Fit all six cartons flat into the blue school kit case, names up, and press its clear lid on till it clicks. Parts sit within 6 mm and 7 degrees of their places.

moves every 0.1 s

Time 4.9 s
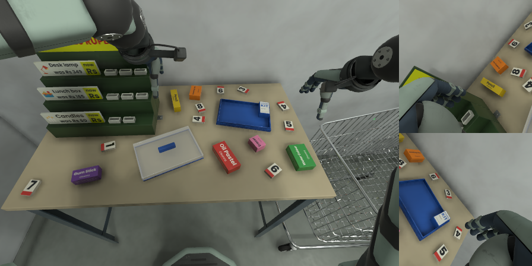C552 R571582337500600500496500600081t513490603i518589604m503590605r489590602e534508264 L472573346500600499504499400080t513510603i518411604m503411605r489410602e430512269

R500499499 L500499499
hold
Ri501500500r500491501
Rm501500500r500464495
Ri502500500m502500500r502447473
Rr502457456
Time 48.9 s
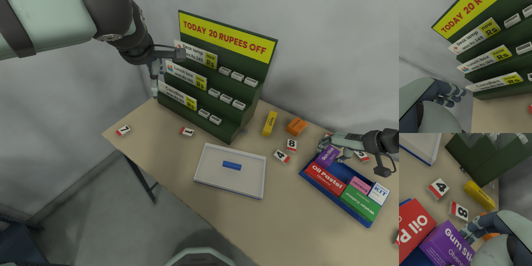C552 R604630326501600501436500576035t513515604i520562605m505563605r492535549e607532260 L471573346500600499504499400080t513510603i518411604m503411605r489410602e429512269

R498507498
R499509498
R498508500
R498506501
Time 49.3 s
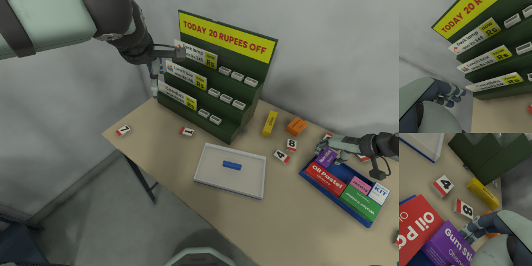C552 R603634326501600501436500576035t513515604i520562605m505563605r492535549e608534262 L471573346500600499504499400080t513510603i518411604m503411605r489410602e429512269

R498504501
R498503500
hold
R499500499
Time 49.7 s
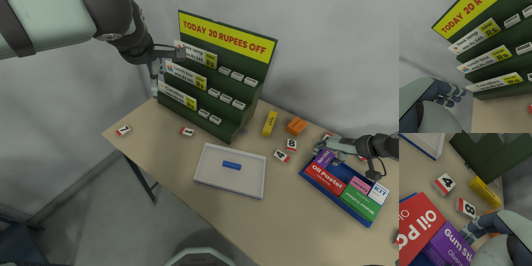C552 R603636327501600501436500576035t512514604i520562605m505562605r492535549e608535263 L471573346499600499504499400080t513510603i518411604m503411605r489410602e429512269

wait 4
Rt500503500i500499500m500498499
Rt500499500i500499500m500499500
Ri500501500m500501500
R499498499
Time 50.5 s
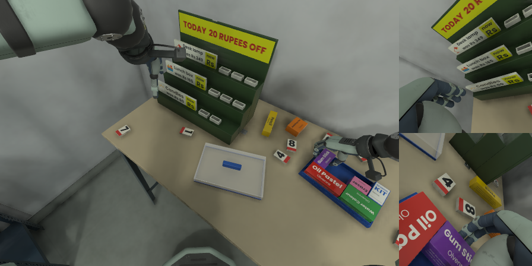C552 R603636327501600501436500576037t512513604i520562605m505562605r492535549e608535263 L471573346500600499504499400080t513510603i518411604m503411605r489410602e429512269

R499490499t500499500i500502500m500502500
R497482501t500501500i500501500m500501500
R489480509500498500500t500497500i500503500m500503500
R479483519500494500500i500505500m500505500r500499502
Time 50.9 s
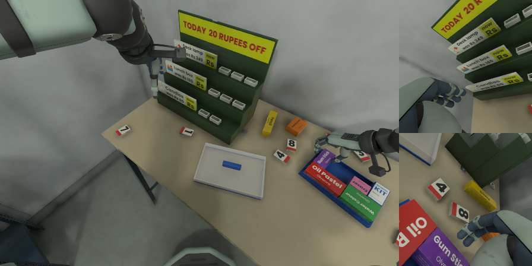C552 R601630329501600501435500576040t512512604i520564605m505564605r492535549e606532262 L471573346499600499504499400080t513510603i518411604m503411605r489410602e429512269

R471490529500491500500m500505500r500499504
R466496536500490500500r500499505
R464500538499489500500r500500504
R463500538499488500500r500500503
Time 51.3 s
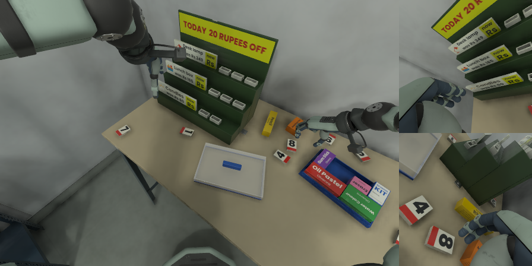C552 R589628343501600500425501566047t512510604i520568605m506569605r492534553e601534274 L471573346500600499504499400080t513510603i518411604m503411605r489410602e430512269

R463500537500488500500
R463500536500488500500 L499499498
R466500533500489500500
R469500530500491500500
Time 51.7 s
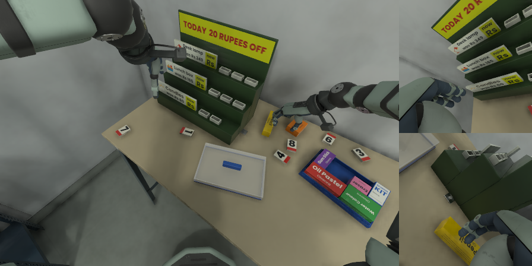C552 R574629358501600499415501552047t512509604i520568605m506569605r492534555e592541288 L472573346500600499504499400080t513510603i518411604m503411605r489410602e430512269

R476501523501494500500
R483502516501496501500
R491502508
R497500502500499500500
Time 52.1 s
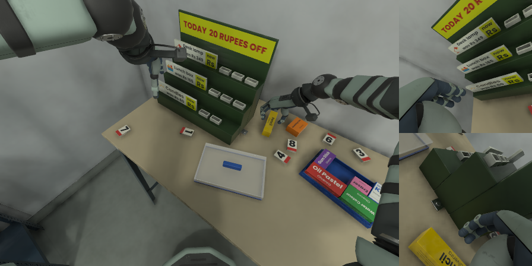C552 R567630366500600500411500546047t512509604i520568605m506569605r492534555e588547294 L472573346500600499504499400080t513510603i518411604m503411605r489410602e430512268

hold
R500499498
hold
hold
R499499499
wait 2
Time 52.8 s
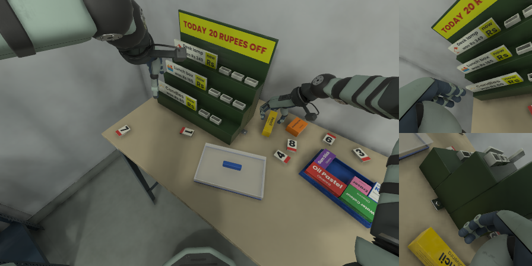C552 R567630366501600499411501546047t512509604i520568605m506569605r492534555e587547295 L472573346500600499504499400080t513510603i518411604m503411605r489410602e430512268

R500505499t500504500i500496500m500496500
R501511500t500507500i500493500m500493500
R501515500t500510500i500490500m500490500
R500515500
